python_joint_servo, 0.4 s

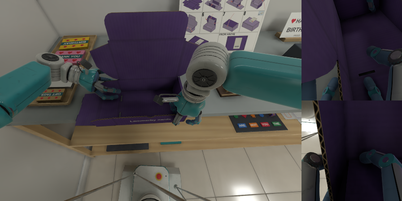R joints 33 22 -66 93 39 -85 108, 333 -96 820, 1 1 -100, 77 -64 0, 39, tips 0 -26 123, 25 0 123, 0 26 123, -24 0 123. L joints 21 6 7 53 70 -86 16, 435 140 842, 1 -91 -42, -84 -24 49, 62, tips 0 38 123, 38 0 123, 0 -38 123, -37 0 124. Torso joints 602. Base. Head 3 56. Camera 146 3 1184, 56 3 -82, 4 -100 0
right.servo_j([0.580, 0.383, -1.145, 1.619, 0.675, -1.489, 1.891])
right.gripper.move(0.039)
right.move_thumb(0.000, -0.026, 0.123)
right.move_index(0.025, 0.000, 0.123)
right.move_middle(0.000, 0.026, 0.123)
right.move_ring(-0.024, 0.000, 0.123)
left.servo_j([0.372, 0.112, 0.128, 0.918, 1.216, -1.507, 0.286])
left.gripper.move(0.062)
left.move_thumb(0.000, 0.038, 0.123)
left.move_index(0.038, 0.000, 0.123)
left.move_middle(0.000, -0.038, 0.123)
left.move_ring(-0.037, 0.000, 0.124)
torso.move(0.602)
base.move(0.000, 0.000, 0.000)
head.move(0.044, 0.970)

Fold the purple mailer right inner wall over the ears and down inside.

right.servo_j([0.587, 0.396, -1.146, 1.630, 0.686, -1.491, 1.888])
right.gripper.move(0.034)
right.move_thumb(0.000, -0.027, 0.123)
right.move_index(0.020, 0.000, 0.123)
right.move_middle(0.000, 0.020, 0.123)
right.move_ring(-0.016, 0.000, 0.123)
left.servo_j([0.375, 0.113, 0.134, 0.879, 1.220, -1.496, 0.242])
left.move_index(0.035, 0.000, 0.123)
left.move_ring(-0.058, 0.000, 0.123)
